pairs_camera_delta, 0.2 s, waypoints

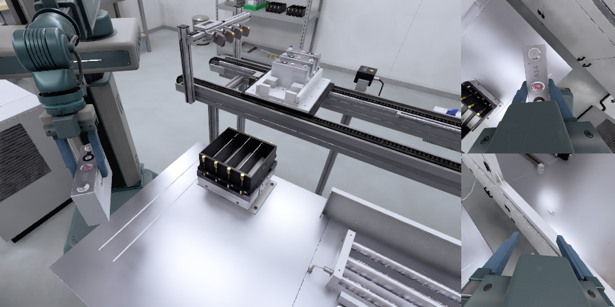R -638 110 355, 14 99 -3, -98 13 -17, 80. L -289 41 534, 4 87 49, -96 17 -23, 40. Camera 690, 2 -75 -67

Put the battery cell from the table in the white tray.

R: position x=+0 y=+0 z=+0 | L: position x=+43 y=-21 z=+24 rotation rx=+0.2 ry=-2.9 rz=-2.6 grip=-10
